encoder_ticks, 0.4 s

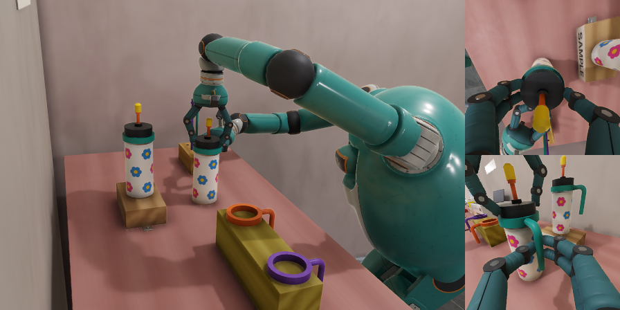R joints 69 51 -42 101 115 -24 43, 571 30 123, 29 95 -11, 95 -30 -1, 5, tips 0 -16 145, 12 6 144, -12 7 145. L joints 136 53 -93 82 -64 89 70, 547 103 186, 3 0 -100, 97 26 3, 59, tips 0 39 145, 12 -36 147, -12 -37 147. Torso joints 408. Base. Camera 360 1142 527, 11 -93 -34, -99 -13 5
2836,2627,1568,3196,3353,1770,2541,5,0,-16,145,12,6,144,-12,7,145,3597,2655,990,2981,1315,3066,2845,59,0,39,145,12,-36,147,-12,-37,147,408,0,0,2048

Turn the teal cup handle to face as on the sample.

2837,2624,1569,3190,3354,1768,2538,0,0,16,126,12,-13,135,-12,-15,133,3592,2655,998,2980,1321,3075,2804,44,0,2,134,12,-9,140,-12,-9,140,408,0,0,2048
